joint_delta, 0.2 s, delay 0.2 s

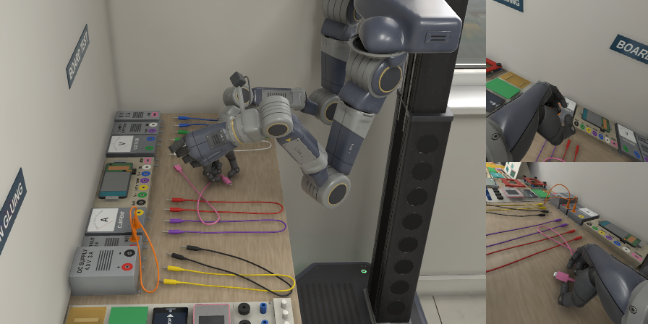R joints -46 15 23 90 24 -68 -7, 427 104 7, -21 38 -90, 82 58 5, 18, tips 14 21 108, 18 65 108, 6 43 74, -10 40 66, -21 39 60. L joints 29 25 5 117 35 -89 40, 514 296 241, 50 -64 -59, -79 -62 0, 7, tips 17 -31 107, 18 -62 108, 7 -44 74, -10 -40 66, -22 -39 60. Torso joints 614. Base. Camera 422 1518 999, -3 -83 -55, -100 3 1

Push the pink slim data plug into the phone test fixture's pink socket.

R488416499529593649418492t503508498i500500500m500500500r499500499l501500500 L500499500500500501499500t500500500i500501500m500500499r500500500l500500499 B500500500
